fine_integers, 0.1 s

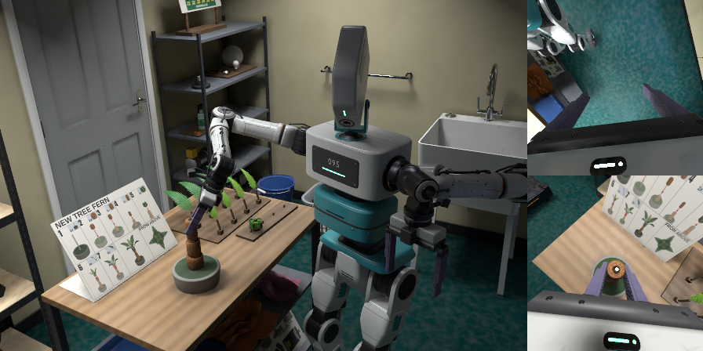R 529 -294 215, 40 -31 -86, -61 -79 0, 37. L 308 429 288, 0 0 -100, 0 100 0, 128. Base. Camera 1243 1037 1069, -56 -72 -41, -78 63 -4
52900,-29437,21462,27272,-9270,7360,3671,30823,42893,28759,-19,31403,-2,12800,0,0,0

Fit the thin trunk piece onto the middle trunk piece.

52972,-29361,20697,27288,-9263,7329,2693,30835,42912,28763,-26,31411,1,12800,-3,0,0
